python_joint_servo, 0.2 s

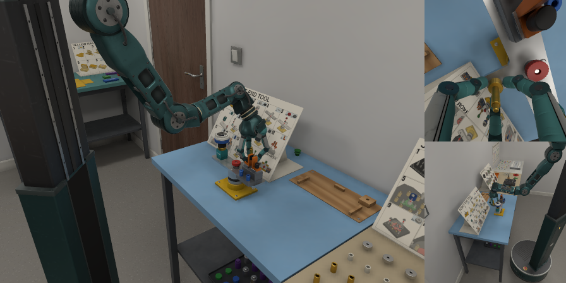R joints -48 23 78 -35 -82 -117, 434 297 958, -1 0 -100, -96 28 1, 29, tips 0 -23 152, 20 11 152, -20 11 152. Torso joints 844. Base. Camera 436 -755 1529, -12 89 -44, 99 13 -2
arm.servo_j([-0.833, 0.395, 1.357, -0.618, -1.436, -2.037])
arm.gripper.move(0.029)
arm.move_thumb(0.000, -0.023, 0.152)
arm.move_index(0.020, 0.011, 0.152)
arm.move_middle(-0.020, 0.011, 0.152)
torso.move(0.844)
base.move(0.000, 0.000, 0.000)

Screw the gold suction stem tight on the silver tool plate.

arm.servo_j([-0.782, 0.314, 1.484, -0.395, -1.219, -2.519])
arm.move_thumb(0.000, -0.022, 0.152)
arm.move_index(0.020, 0.012, 0.152)
arm.move_middle(-0.020, 0.012, 0.152)
